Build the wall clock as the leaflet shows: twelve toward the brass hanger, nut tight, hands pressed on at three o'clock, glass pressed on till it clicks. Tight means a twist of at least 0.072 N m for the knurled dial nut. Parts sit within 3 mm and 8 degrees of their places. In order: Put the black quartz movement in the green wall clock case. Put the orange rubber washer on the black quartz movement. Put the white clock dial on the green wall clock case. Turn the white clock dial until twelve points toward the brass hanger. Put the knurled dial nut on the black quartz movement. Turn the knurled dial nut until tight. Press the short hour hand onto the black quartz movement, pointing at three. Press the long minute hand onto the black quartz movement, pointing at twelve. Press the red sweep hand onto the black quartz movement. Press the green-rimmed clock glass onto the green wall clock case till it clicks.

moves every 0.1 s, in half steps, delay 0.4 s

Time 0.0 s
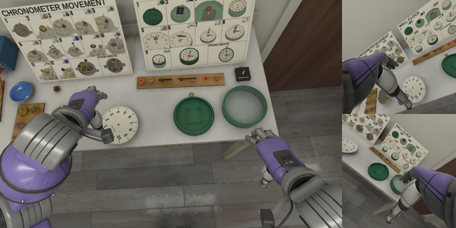C571 R545635266500600500485500599096t515488623i521606624m504606625r487607622e591629197 L447625295500600500516500401096t515512623i521394624m504394625r487393622e404627240

hold
R500496500 L500496500
R501486498e499482493 L501484498e502486496
R501472498e499466488 L501470498e502472495
R499460497e500452487 L501460498e505464494
R499454497e498444486 L501454498e509460495
R500444500502500501500e494436484 L501444498502500501500e512452492
R500448500e495442487 L500448500e510456493
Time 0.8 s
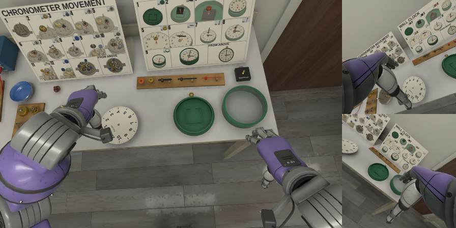C571 R545633266500600500485500599096t515488623i521606624m504606625r487607622e591628197 L447623294500600500516500401096t515512623i521394624m504394625r487393622e404626239

R500458500e498450490 L500456500e507460494
R499456502e498446490 L499456502e507458494
R500456500e497448492 L499458502e507460494
R500458500e497450492 L500458500e509462495
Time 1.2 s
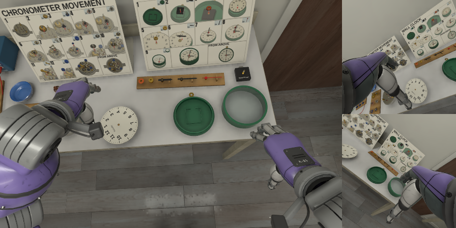C571 R545622266500600501485499599096t515488623i521606624m504606625r487607622e590615194 L447612294500600501516501401096t515512623i521394624m504394625r487393622e406616238

R500458500e497450492 L501458498e509462495
R500458500e497452492 L500458500e506462496
R500458500e497452492 L500458500e507460494
R502458501e497452492 L500458500e509462495
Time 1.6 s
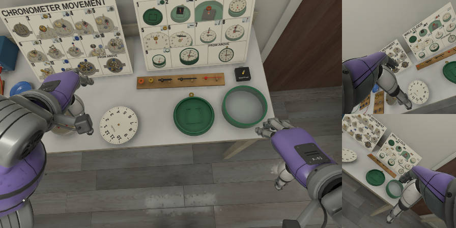C571 R545612266500600501485499599096t515488623i521606624m504606625r487607622e589604192 L447602294500600500516501401096t515512623i521394624m504394625r487393622e408607237

R502460501e497450492 L500458500e509462495
R500460500e497448492 L499460502e509464495
R499464502e499452493 L499468502e506468496
R499478502498500499500e500462496 L499480502498500499500e503476499
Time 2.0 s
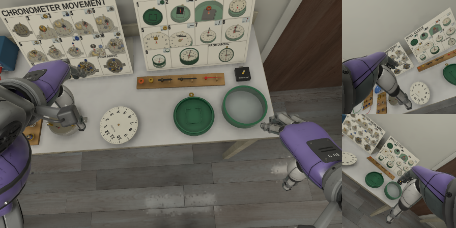C571 R545603266500600501485499599096t515488623i521606624m504606625r487607622e589593190 L447593294500600500516500401096t515512623i521394624m504394625r487393622e410599235

R499490502e501476498 L500492504
R499500502e501492498
hold
hold
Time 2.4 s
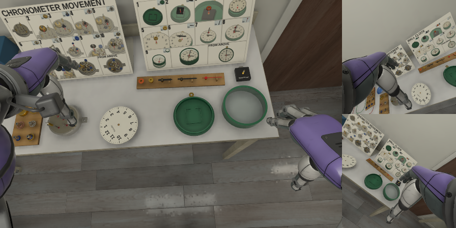C571 R545595266500600501485499599096t515488623i521606624m504606625r487607622e588583188 L447585294500600500516500401096t515512623i521394624m504394625r487393622e411591235

hold
hold
L500500500 B500499501
B501495504
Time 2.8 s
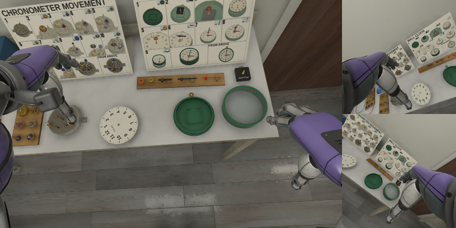C571 R545595266500600500485500599096t515488623i521606624m504606625r487607622e588580188 L447585295500600500516500401096t515512623i521394624m504394625r487393622e411589235

B501491508
R504500502 B502486512
B503482515
B504478518
B504475521
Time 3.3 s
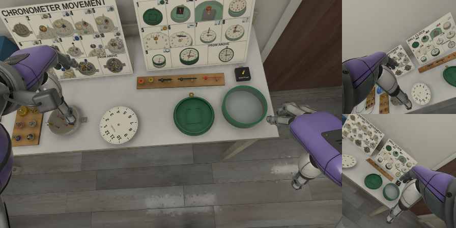C571 R544595267500600500484500599096t515488623i521606624m504606625r487607622e589580188 L446585295500600500516500401096t515512623i521394624m504394625r487393622e412589235

B504472525
B505469527
B506467529
B506465530
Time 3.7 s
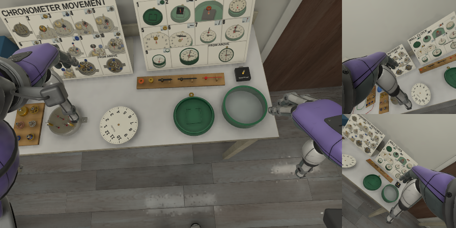C571 R547595272500600500480500598096t515488623i521606624m504606625r487607622e594580196 L447585296500600500520500402096t515512623i521394624m504394625r487393622e415589234

B506464531
B506462532
B506462533
B507461534
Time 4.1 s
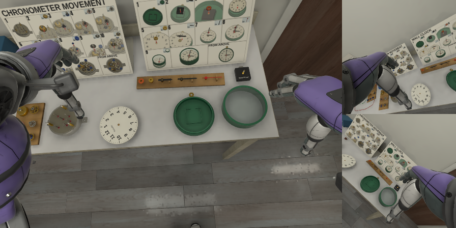C571 R550595282500600500472500596096t515488623i521606624m504606625r487607622e603579209 L449585297500600500528500404096t515512623i521394624m504394625r487393622e421589234

B507462533
B506463532
B506464531
B505467528
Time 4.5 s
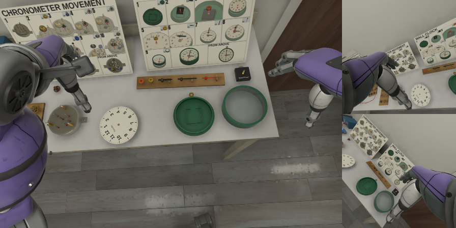C571 R552595294500600500463500593096t515488623i521606624m504606625r487607622e612579227 L450585300500600500537500407096t515512623i521394624m504394625r487393622e429589233

B505469527
B505472524
B504475521
B503479518
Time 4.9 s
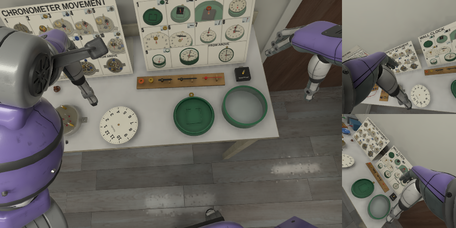C571 R554595306500600500455500589096t515488623i521606624m504606625r487607622e619579245 L452585302500600500546500411096t515512623i521394624m504394625r487393622e437589234

B502483515
B502487511
B501492507
B501496504
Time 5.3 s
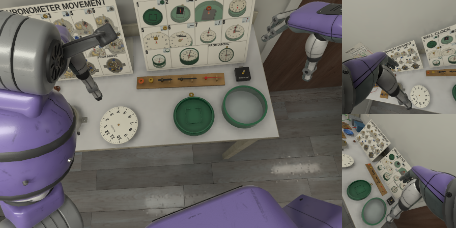C571 R554595316500600500448500585096t515488623i521606624m504606625r487607622e624579260 L452585305500600500552500415096t515512623i521394624m504394625r487393622e443589235

hold
hold
hold
hold
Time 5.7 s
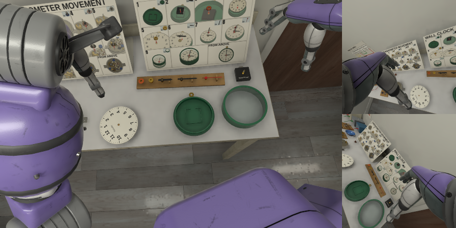C571 R554595320500600500445500584096t515488623i521606624m504606625r487607622e626580266 L453585305500600500555500417096t515512623i521394624m504394625r487393622e446589236

hold
hold
Ri501500500r500489501
Ri502500500m501500500r500458494
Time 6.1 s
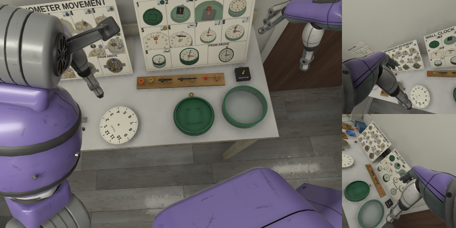C571 R553595320500600500445500583096t515488623i521606624m504606625r487607622e626580267 L452585305500600500555500417096t515512623i521394624m504394625r487393622e446589236

Ri502500500m502500500r502437467
Rr503449447
Rr502477457
Rr501496479
Rr500499493
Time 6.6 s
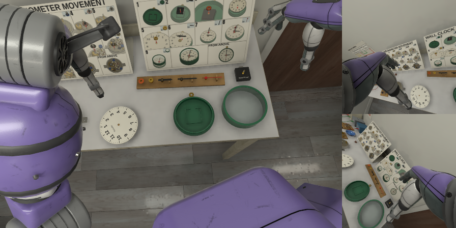C571 R553595320500600500445500583096t515488623i522605624m504606625r487578620e626580267 L453585305500600500555500417096t515512623i521394624m504394625r487393622e446589236

Rr500500495
R502502501
R510508507500496500500
R525518518498490499500
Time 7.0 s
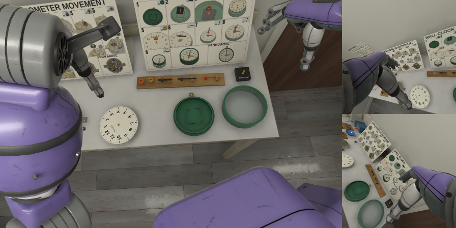C571 R553595320500600500445500583096t515488623i523606624m506606625r490540571e626580267 L453585305500600500555500417096t515512623i521394624m504394625r487393622e446589236

R539532531499484497500
R550550540497478497500
R556570545497472497500
R555590547495464496500
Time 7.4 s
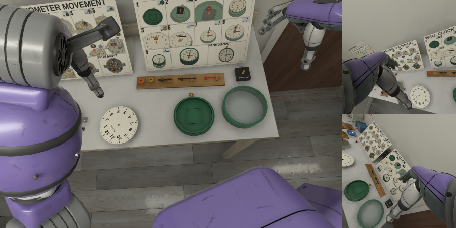C571 R555596321500600500443500582096t515488623i523606624m506606625r490540566e626581267 L452585305500600500555500417096t515512623i521394624m504394625r487393622e446589236

R545606545495458496500
R534622542497452497500
R515630535498448499500e480608528
R497634527500446500500e470608528
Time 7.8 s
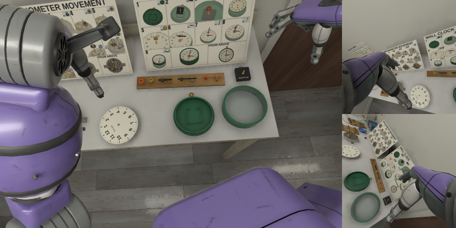C571 R566608330502600498429503571096t515488623i523606624m506606625r490540566e629595272 L453585305500600500555500417096t515512623i521394624m504394625r487393622e446589236

R479626517502444501500e460600526
R468618507501446503500e458586520
R462596502502454505500e456570520
R461578498502462505500e460558515
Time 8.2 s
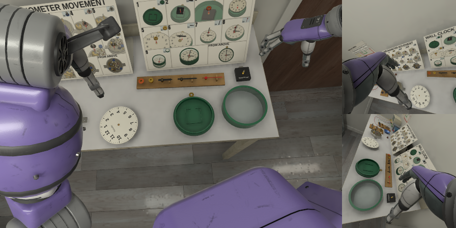C571 R571635338504600497409505541096t515488623i523606624m506606625r490540566e628618278 L453585305500600500555500417096t515512623i521394624m504394625r487393622e446589236

R469554497503472503500e469540510
R481530498502484501500e482520505
R492512499
R498502499500498500500
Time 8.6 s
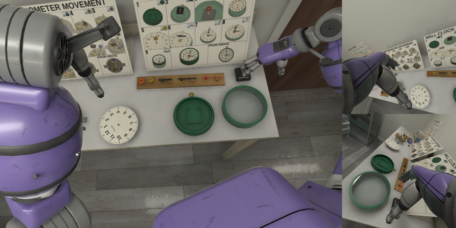C571 R564658340501600499400501505096t515488623i523606624m506606625r490540566e619637283 L452585305500600500556500417096t515512623i521394624m504394625r487393622e446589236

hold
hold
R499502546t500503501i500494501m500497500
R497510584501502503500t500507501i500492501m500492500
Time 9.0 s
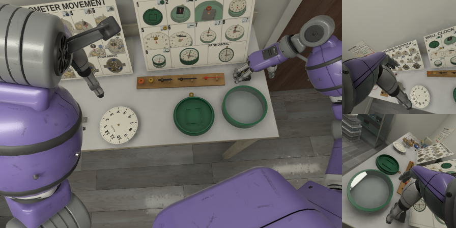C571 R561664339500600500400500494096t515488623i523606624m506606625r490540566e615643284 L453585305500600500555500417096t515512623i521394624m504394625r487393622e446589236

R495526579t500510501i501493501m500495500
R495544555t500506500i501495500m500494500
R499556537t500505500i500495500m500495500
R500558529t500505500
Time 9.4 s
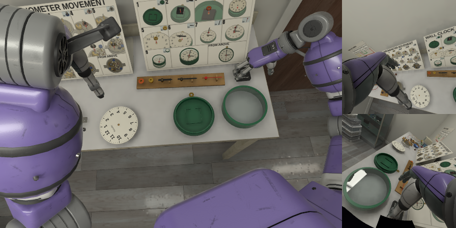C571 R561664345500600500400500494096t515489623i523602625m506605625r490540566e612642286 L453585305500600500556500417096t515512623i521394624m504394625r487393622e446589236

R499536517i500497500m500495500
R499514508501500498500t500505500m500498500
Rt500512501i500494501m500494500r500500498
Rt499500500i500499500m501498500r500500499
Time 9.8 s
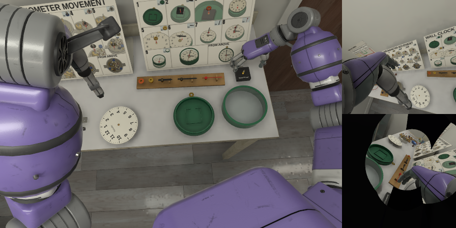C571 R560674357499600500400499494082t515498624i524594625m506596625r490540566e601642293 L453585305500600500556500417096t515512623i521394624m504394625r487393622e446589236

Rt500497500i500501500
Rm500501500r500500501e513488500
Re522474499
Re524468500
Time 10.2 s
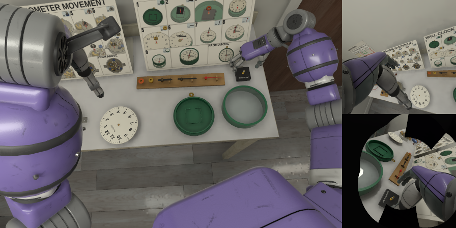C571 R560677358500600500400500494068t515507625i524589626m506591625r490540565e599643294 L452585305500600500555500417096t515512623i521394624m504394625r487393622e446589236

Re522468499
Re520468500
Re515470500
Re513472501
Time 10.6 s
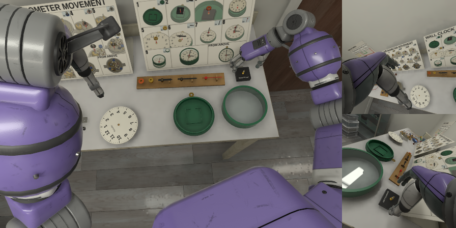C571 R560677358500600500400500494074t515502625i524592626m506592625r490540566e601640294 L453585305500600500555500417096t515512623i521394624m504394625r487393622e446589236

Re511472501
Re509472500
Re506474501
Re505474502
